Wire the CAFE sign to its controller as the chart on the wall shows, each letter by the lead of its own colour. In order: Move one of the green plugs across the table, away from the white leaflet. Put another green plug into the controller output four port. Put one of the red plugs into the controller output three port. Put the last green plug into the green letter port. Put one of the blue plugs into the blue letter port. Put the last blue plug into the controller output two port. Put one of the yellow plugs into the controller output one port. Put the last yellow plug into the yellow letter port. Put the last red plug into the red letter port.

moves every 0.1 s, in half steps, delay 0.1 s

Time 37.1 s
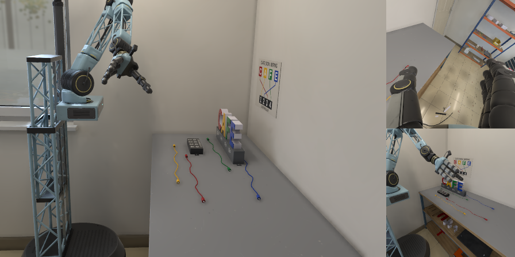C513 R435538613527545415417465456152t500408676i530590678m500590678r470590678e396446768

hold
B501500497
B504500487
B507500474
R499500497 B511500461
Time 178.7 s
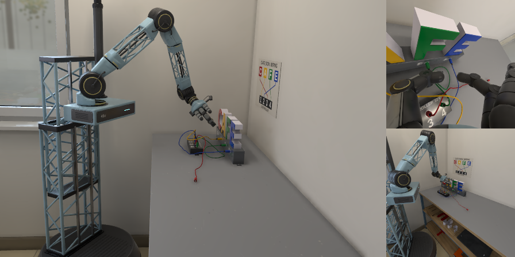C513 R530608747556556439461452421026t500475658i530624657m500524660r470624657e454468748

R484486408504538493500
R485490409505538491500
R484494408507538493500
R485496409507538493500
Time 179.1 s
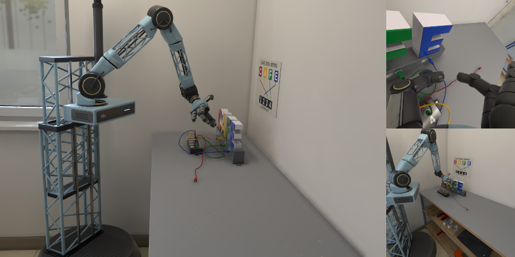C513 R526606728541557429439459432026t500475658i530624657m500524660r470624657e454466741

R485500409507538493500
R485502409507536493500
R484506408507536493500
R484510408507536493500
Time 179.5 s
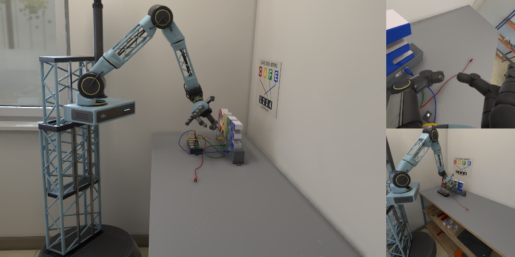C513 R523607709525559423421466449026t500475658i530624657m500524660r470624657e455466733

R485514406507536493500
R486518407507536493500
R485522409507536493500
R484526411507536493500
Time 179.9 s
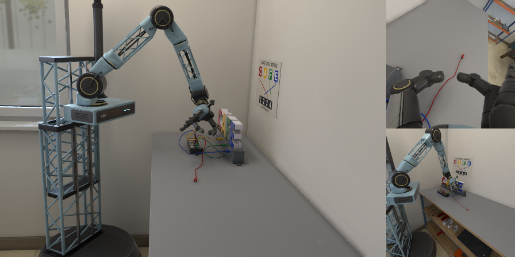C513 R519610690508562422409473469026t500475658i530624657m500524660r470624657e458468724

R484530408507536493500
R484532408507536493500
R484538408507536493500
R485542409507536493500
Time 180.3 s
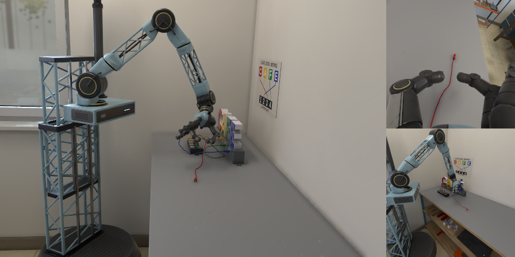C513 R515617671491565425402480493026t500475658i530624657m500524660r470624657e463473714

R484548411507534493500e524534449
R483554412507532493500
R485558421507528493500
R487558429506524494500
